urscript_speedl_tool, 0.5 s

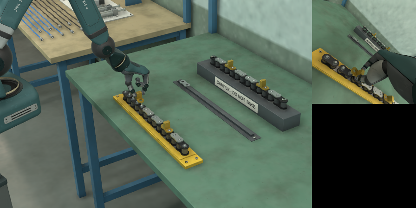R -101 854 1564, 0 100 1, 91 -1 42, 7, tips 15 32 124, 15 62 125, 7 45 63. Base. Camera 950, -2 50 87, 100 5 0

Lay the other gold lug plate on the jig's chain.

speedl(in_tool([0.001, -0.001, 0.012, 0.00, 0.00, 0.00]), a=5)
rq_move(255)
set_thumb([0.000, 0.000, 0.000])
set_index([0.000, 0.000, 0.000])
set_middle([0.000, 0.000, 0.000])
set_base([0.000, 0.000, 0.000])
